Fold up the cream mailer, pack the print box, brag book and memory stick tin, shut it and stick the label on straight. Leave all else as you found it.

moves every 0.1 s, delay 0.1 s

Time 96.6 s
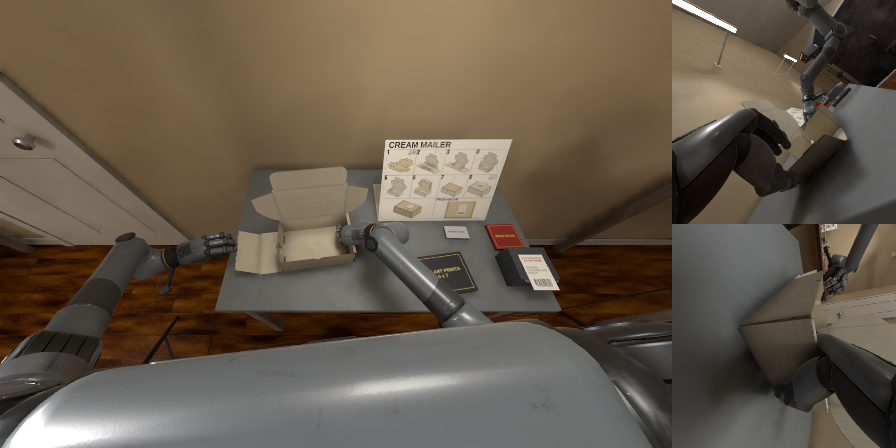C558 R509680350493579561401499489003t516538622i524557624m506558623r486559620e576618251 L412667328564567538431572491033t516478623i526429625m506428625r485428621e392599248 E494558

hold
hold
L508507504t501498500i500502500m500501500r500502500
Rt501525489i499484493r500498500 L517515507499500501500t501492499i500505499m500502500r500504500
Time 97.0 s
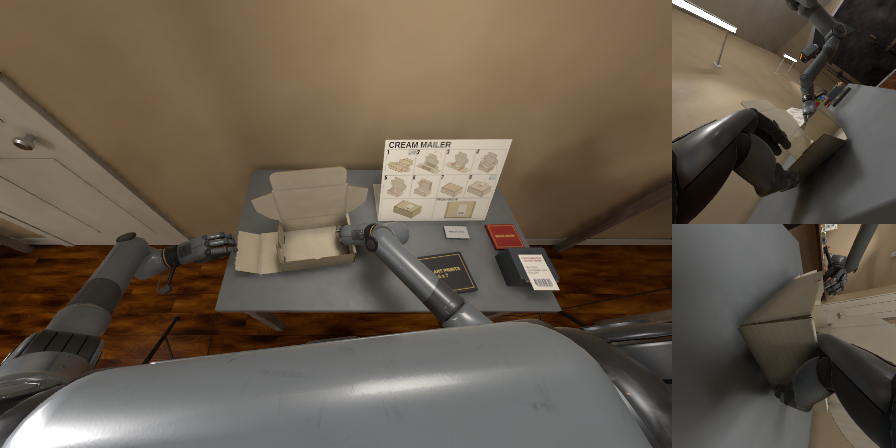C558 R509680350493579561401500489003t516538622i524557624m506558623r486559620e576618251 L413668328564567538431572491033t517478623i526429625m506428625r485428621e393600249 E494558

L521519509499501501500t500496500i500503500m500504500
L519518509t500492498i500504499m500503499r501506500
L512511505t500501500i500501500m500502500r500501500
L505504502t500498500i500504500m500505500r500504500
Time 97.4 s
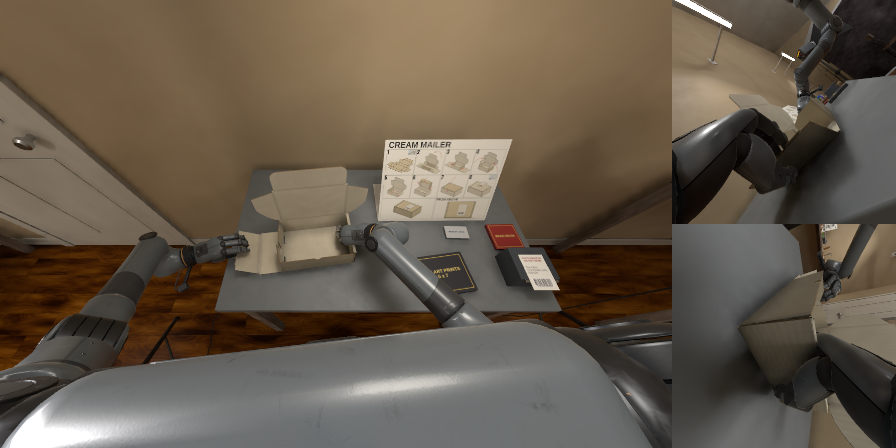C558 R509680350493579561401499489004t516538622i524557624m506558623r486559621e576618250 L420675331564567537430571491021t517471622i525434624m506432624r486434621e398602255 E494558

Lt500500501r500504500
L500500500i500504500m500505500
Lt500497500i500504500m500505500r500504500
Rr500497499 Lt500497500i500504500m500505500r500504500
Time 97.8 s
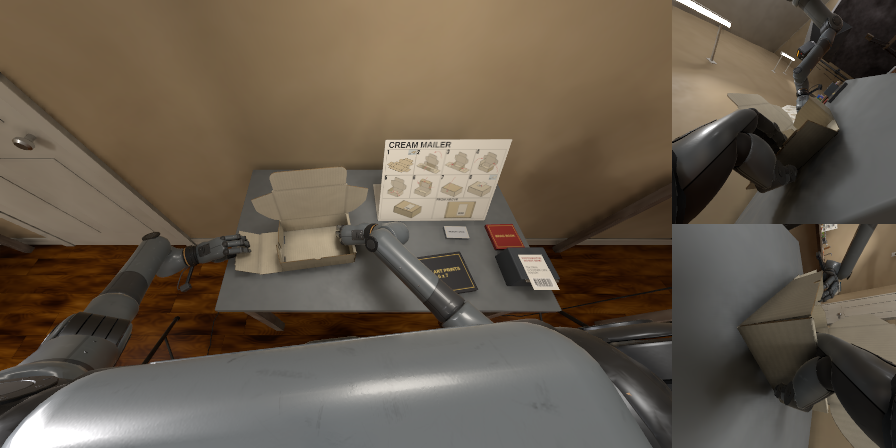C558 R509680350493579561401499489004t516537622i524557624m506558623r486559621e576618251 L421675331564568537430571491016t517470623i525438624m506437625r486438621e398603255 E494558

Lt500497500i500504500m500505500r500504500
Lt500497500i500504500m500505500r500504500
Lt500497500i500504500m500505500r500504500
Lt500497500i500504500m500505500r500504500
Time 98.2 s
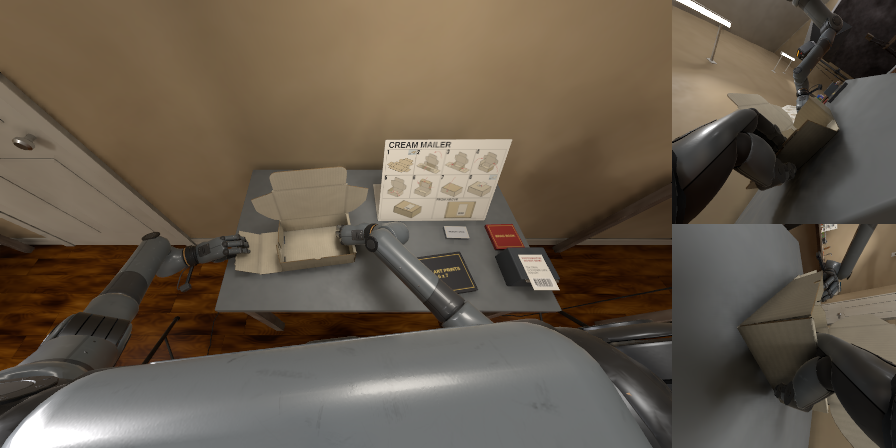C558 R509680350493579561401499489004t516537622i524557624m506558623r486559621e576618251 L420675331564568537430571491007t517467623i524443625m506444625r487443621e398603255 E494558

Lt500496500i500505500m500505500r500505500
Li500505500r500504500
Lt500496500m500501500r500503500
Lt501491497i500505498m500503498r500505500
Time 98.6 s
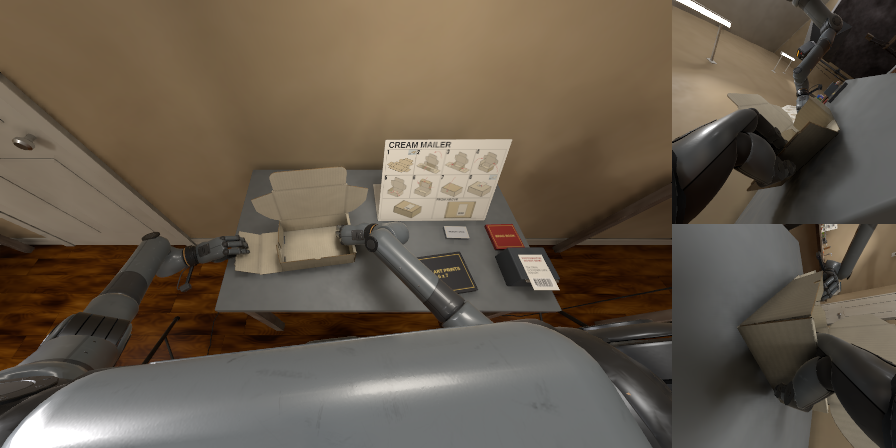C558 R509680350493579561401500489004t516537622i524557624m506558623r486559621e576618251 L420675331564568537430571491001t517465624i524447625m506447625r487448621e398603255 E494558

Lt502480492i499510495m500506496
L501499501499500501500t504472487i499515492m500509495r500505498
L502494501499500505500i499514493r500505498
L504488501499500510500i499515493m500509496
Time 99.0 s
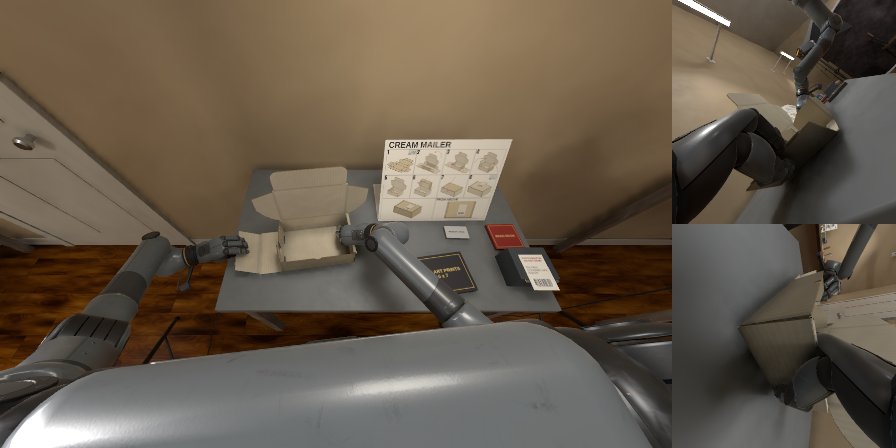C558 R509680350493579561401499489004t516537622i524557624m506558623r486559621e576618250 L421674331562570536428569491000t517462623i524448624m506448624r487450621e397602252 E494558

L506484502498500513500e477487472
L509483502498500514500e476482477
L511482503498500514500r500505497
L513481503497500515500
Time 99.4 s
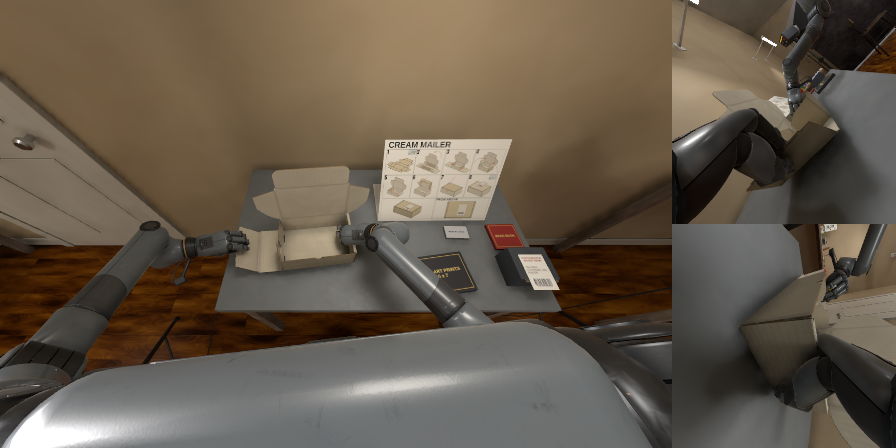C558 R509680350492579561401499488004t516537623i524557624m506558623r486558621e576618251 L424668332546582534415552489000t517462623i524449624m506449624r487450621e387595241 E494558

L516480503497500517500
L519481503497500519500
L522481504497500520500
L524481505497500520500i499513494m500508496
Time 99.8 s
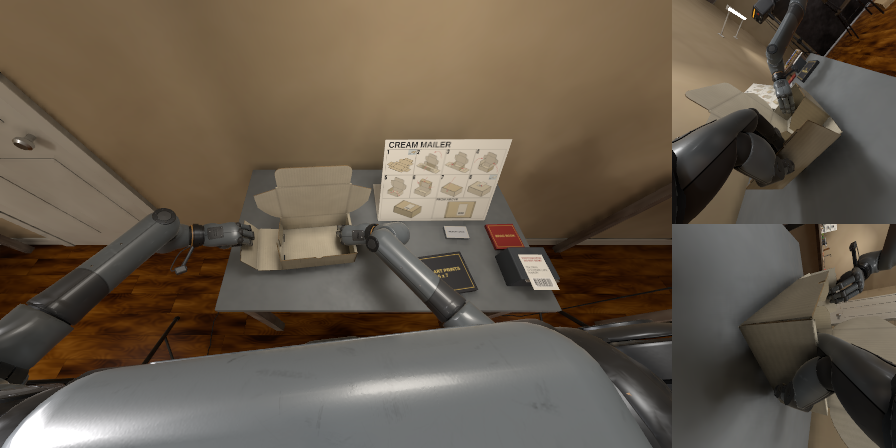C558 R510680350492578562401499488004t516537623i524557624m506558623r486558620e577618251 L430660333520593530404525488000t517462623i524449624m506449624r487449621e379583241 E494558

L526483505498500519500
L527487504498500519500
L527489504497499518500
L528491505497499518500
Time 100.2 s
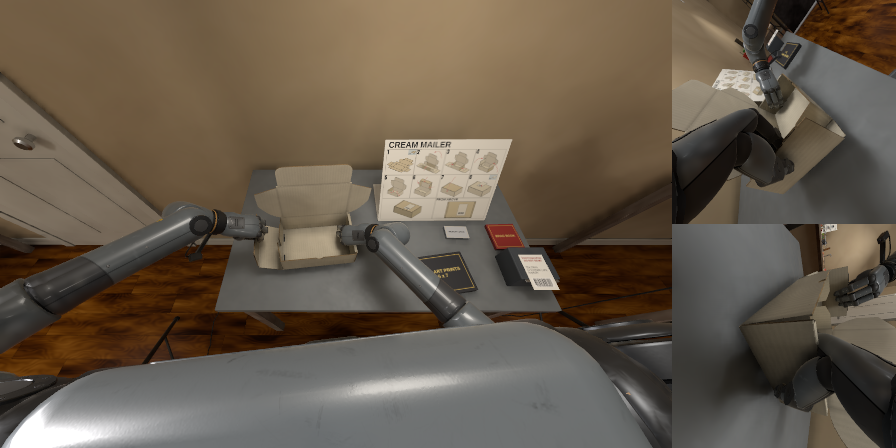C558 R510680350492578562401499488004t516537623i524557624m506558623r486558620e577618251 L440654334493596527401496488000t517462623i524449624m506448625r487447622e377576248 E494558

L529494505497500520500
L530497505497500521500
L529499506497499520500
L527500506498499518500
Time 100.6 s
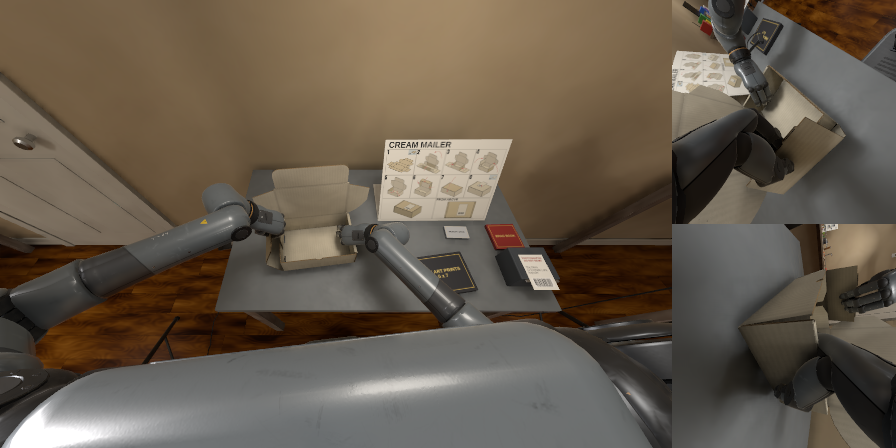C558 R510680350493578562401500489004t515537623i524557624m506558623r486558620e576618250 L451652335465591523406466489000t517462623i524449624m506448625r487447622e385583261 E494558

L523501505498499516500
L517502503499499512500t503480492i499510496m500507497r500506497
L505501502500500503500t501493498i500503499m500502499r500502499
L492499500500500495500t500501500i500499500m500499500r500499500
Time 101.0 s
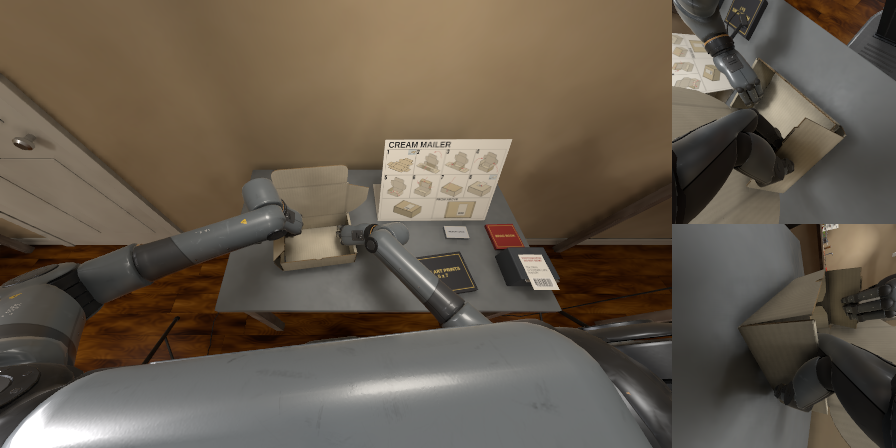C558 R509680350493578562401500489004t515537623i524557624m506558623r486558620e576618250 L457652336451584522413452489000t517462623i524448624m506448625r487447622e391587269 E494558

L480499498501500487500t500501500i500499500r500499500
L474499497502500482500t500499500i500501500r500501500
L471499496503499481500t500499500i500500499r500499500
L472498496503499481500t500503499i500497499m500496499r500496500
